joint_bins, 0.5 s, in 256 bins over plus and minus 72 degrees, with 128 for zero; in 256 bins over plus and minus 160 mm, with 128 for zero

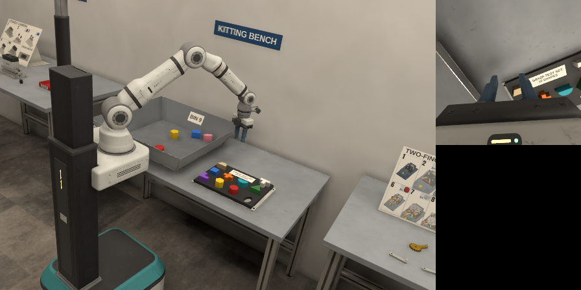R joints 26 46 82 0 52 -10, 626 -274 160, 0 0 -100, -26 -96 1, 41. Torso joints 485. Base. Camera -869 -1147 945, 75 50 -44, 60 -79 13

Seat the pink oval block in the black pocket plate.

109 126 127 128 131 165 94 128 128 128 128
